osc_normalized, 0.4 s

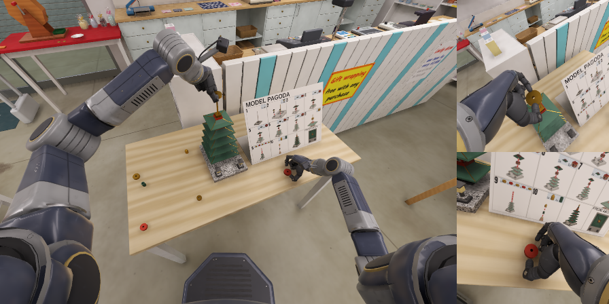R 519 -271 8, -5 33 -94, 99 15 0, 30, tips 16 16 107, 16 78 107, 6 44 74, -10 40 66, -21 39 59. L 623 50 341, 6 -36 -93, -99 -14 0, 18, tips 18 -24 107, 17 -69 108, 6 -45 63, -10 -43 56, -22 -42 51. Base. Camera 109 0 679, 61 1 -79, 1 -100 0

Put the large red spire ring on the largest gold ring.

[0.000, 0.001, -0.051, 0.000, 0.000, 0.000, 0.37, 0.000, 0.000, 0.000, 0.000, 0.000, 0.000, 0.000, 0.000, 0.000, 0.000, 0.000, 0.000, 0.000, 0.000, 0.000, 0.001, -0.003, -0.012, -0.045, -0.020, 0.000, 0.94, 0.000, 0.000, 0.000, 0.000, 0.000, 0.000, 0.000, 0.000, 0.000, 0.000, 0.000, 0.000, 0.000, 0.000, 0.000, 0.000, 0.000, 0.000]
